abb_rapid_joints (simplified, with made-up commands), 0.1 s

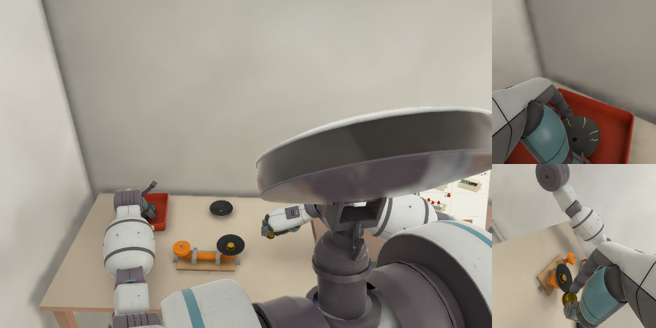R joints 51 62 -43 132 62 -46 -32, 568 -139 175, 49 6 -87, 13 98 14, 7, tips 22 39 153, 24 76 155, 9 56 79. L joints 58 12 -11 67 12 -57 47, 964 227 25, 25 -40 -88, -85 -52 0, 49, tips 22 -7 154, 22 -98 154, 9 -56 79. Torso joints 491. Base. Camera -144 243 980, 77 -30 -57, -34 -94 4
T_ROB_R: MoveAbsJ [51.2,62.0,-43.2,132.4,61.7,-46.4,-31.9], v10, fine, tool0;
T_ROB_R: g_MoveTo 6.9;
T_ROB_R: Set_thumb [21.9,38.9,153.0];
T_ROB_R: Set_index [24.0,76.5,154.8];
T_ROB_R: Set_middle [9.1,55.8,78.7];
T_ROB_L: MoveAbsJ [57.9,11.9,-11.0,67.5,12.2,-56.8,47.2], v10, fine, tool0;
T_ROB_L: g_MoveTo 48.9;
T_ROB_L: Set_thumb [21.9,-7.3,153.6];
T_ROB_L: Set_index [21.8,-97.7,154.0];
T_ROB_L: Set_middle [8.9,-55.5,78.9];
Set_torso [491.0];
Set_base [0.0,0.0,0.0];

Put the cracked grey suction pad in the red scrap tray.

T_ROB_R: g_MoveTo 0.0;
T_ROB_R: Set_thumb [23.3,51.0,149.9];
T_ROB_R: Set_index [25.1,65.9,151.6];
T_ROB_R: Set_middle [9.1,55.8,78.6];
T_ROB_L: MoveAbsJ [57.9,11.8,-11.0,67.5,12.0,-56.6,47.3], v10, fine, tool0;
T_ROB_L: g_MoveTo 34.2;
T_ROB_L: Set_thumb [21.7,-15.4,154.2];
T_ROB_L: Set_index [22.6,-89.6,153.4];
T_ROB_L: Set_middle [8.9,-54.8,79.5];
